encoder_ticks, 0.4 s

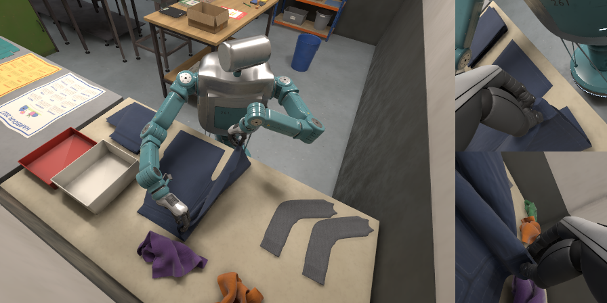R joints 78 30 -37 63 78 -54 -53, 766 -211 869, 47 12 -88, 47 81 36, 1, tips 16 43 122, 22 59 126, 5 58 125. L joints 105 18 -67 105 106 -94 -30, 417 17 943, 13 23 -96, 49 83 26, 0, tips 17 -43 122, 20 -57 125, 5 -55 124. Torso joints 151. Base. Camera 1040 -102 1684, -61 7 -79, 2 100 7
2936,2385,1625,2764,2939,1438,1440,1,16,43,122,22,59,126,5,58,125,3242,2250,1289,3241,3256,981,1709,0,17,-43,122,20,-57,125,5,-55,124,151,0,0,2048

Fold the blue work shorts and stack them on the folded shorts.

2937,2383,1625,2760,2939,1438,1437,0,20,75,104,19,32,112,5,44,118,3241,2253,1290,3242,3256,980,1707,0,21,-76,103,20,-32,113,5,-45,118,151,-50,-83,2047
